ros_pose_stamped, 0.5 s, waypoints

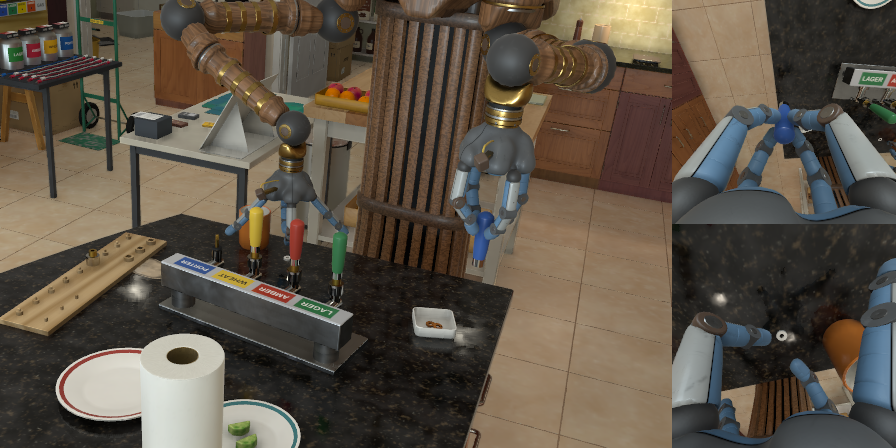R 525 -132 64, 0 -1 -100, -83 -56 0, 44, tips 0 -37 167, 142 0 161, 0 27 163, -146 0 158. L 864 418 361, 0 0 -100, 71 -71 0, 22, tips 0 21 178, 20 0 179, 0 -21 179, -22 0 178. Base. Camera 2074 653 860, -85 -36 -40, -42 90 8
right_pose: {position: {x: 0.5248, y: -0.1325, z: 0.0637}, orientation: {x: 0.882, y: -0.471, z: 0.001, w: 0.002}}
right_gripper: {position: 0.0438}
right_thumb: {thumb_x: 0.0000, thumb_y: -0.0366, thumb_z: 0.1673}
right_index: {index_x: 0.1417, index_y: -0.0001, index_z: 0.1614}
right_middle: {middle_x: -0.0003, middle_y: 0.0268, middle_z: 0.1634}
right_ring: {ring_x: -0.1456, ring_y: 0.0003, ring_z: 0.1580}
left_pose: {position: {x: 0.8641, y: 0.4177, z: 0.3605}, orientation: {x: -0.924, y: -0.382, z: 0.000, w: 0.000}}
left_gripper: {position: 0.0222}
left_thumb: {thumb_x: 0.0000, thumb_y: 0.0207, thumb_z: 0.1782}
left_index: {index_x: 0.0200, index_y: 0.0004, index_z: 0.1787}
left_middle: {middle_x: -0.0003, middle_y: -0.0211, middle_z: 0.1786}
left_ring: {ring_x: -0.0217, ring_y: 0.0003, ring_z: 0.1783}
base: {forward: 0.0000, left: 0.0000, turn_left: 0.000}

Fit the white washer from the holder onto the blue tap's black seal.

right_pose: {position: {x: 0.5250, y: -0.1325, z: 0.0531}, orientation: {x: 0.882, y: -0.471, z: 0.001, w: 0.002}}
right_gripper: {position: 0.0351}
right_thumb: {thumb_x: 0.0000, thumb_y: -0.0323, thumb_z: 0.1653}
right_index: {index_x: 0.1447, index_y: -0.0001, index_z: 0.1585}
right_middle: {middle_x: -0.0003, middle_y: 0.0224, middle_z: 0.1612}
right_ring: {ring_x: -0.1455, ring_y: 0.0004, ring_z: 0.1583}
left_pose: {position: {x: 0.8643, y: 0.4178, z: 0.3606}, orientation: {x: -0.927, y: -0.376, z: 0.000, w: 0.000}}
left_gripper: {position: 0.0079}
left_thumb: {thumb_x: -0.0020, thumb_y: 0.0097, thumb_z: 0.1728}
left_index: {index_x: 0.0058, index_y: 0.0010, index_z: 0.1709}
left_middle: {middle_x: -0.0008, middle_y: -0.0045, middle_z: 0.1695}
left_ring: {ring_x: -0.0047, ring_y: 0.0012, ring_z: 0.1693}
base: {forward: -0.0002, left: 0.0000, turn_left: 0.000}
